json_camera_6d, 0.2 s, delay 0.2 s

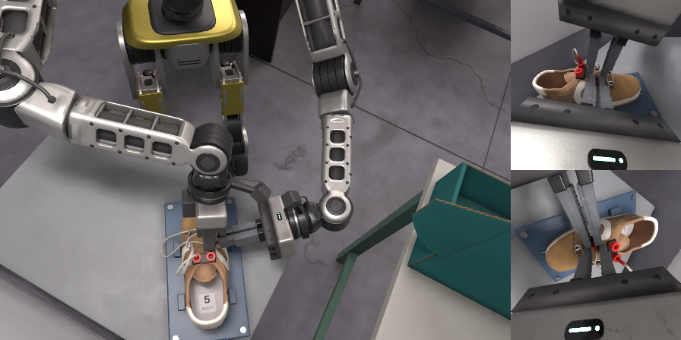R -85 127 710, -9 76 64, 15 65 -75, 16. L -56 127 716, -97 24 1, -15 -65 75, 5. Base. Camera 1647, 9 -41 -91
{"right": {"position": [-0.085, 0.127, 0.710], "rotation": [0.984, -0.028, 0.174, 0.151, 0.650, -0.745], "gripper": 0.016}, "left": {"position": [-0.056, 0.127, 0.716], "rotation": [-0.184, -0.724, -0.665, -0.154, -0.647, 0.747], "gripper": 0.005}, "base": [0.000, 0.000, 0.000]}

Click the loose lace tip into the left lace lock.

{"right": {"position": [-0.087, 0.108, 0.690], "rotation": [0.988, -0.073, 0.137, 0.151, 0.653, -0.742], "gripper": 0.015}, "left": {"position": [-0.035, 0.124, 0.716], "rotation": [-0.184, -0.724, -0.665, -0.154, -0.647, 0.747], "gripper": 0.000}, "base": [0.000, 0.000, 0.000]}
